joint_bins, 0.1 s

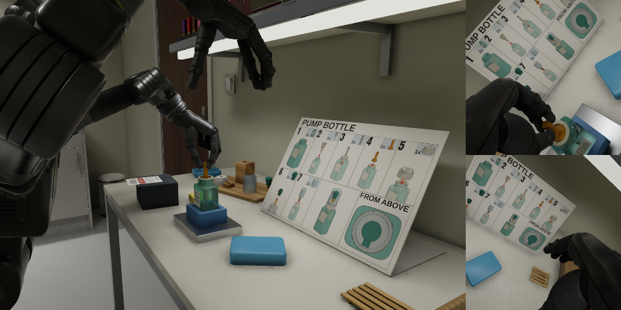R joints 156 68 -92 104 -79 103 -143, 395 -348 360, 0 0 -100, 100 0 0, 96, tips 15 -12 123, 21 106 124, 4 106 125, -13 107 122, -28 104 102. L joints 121 12 -88 110 72 -81 83, 442 -88 169, 6 -4 -100, -95 32 -7, 4, tips 15 -37 124, 25 -58 126, 5 -54 125, -10 -43 56, -22 -41 51. Torso joints 183. Base. Camera 175 -870 347, 39 90 -19, 92 -40 -1

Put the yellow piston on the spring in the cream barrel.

128 128 128 128 128 128 128 255 128 128 128 128 128 128 128 128 128 128 128 128 128 128 128 128 128 128 128 128 128 128 21 128 129 128 128 127 128 128 127 128 128 128 128 128 128 128 128 128 128 128
